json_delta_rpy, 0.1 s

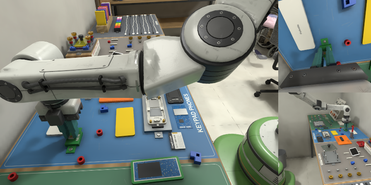R 870 155 828, 0 0 -100, -100 -1 0, 14. Base. Camera 660 476 1208, 1 -79 -61, -100 1 -4

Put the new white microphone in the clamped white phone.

{"arm": {"position": {"x": 0.1, "y": 0.1, "z": 1.3}, "grip": 0.09}}
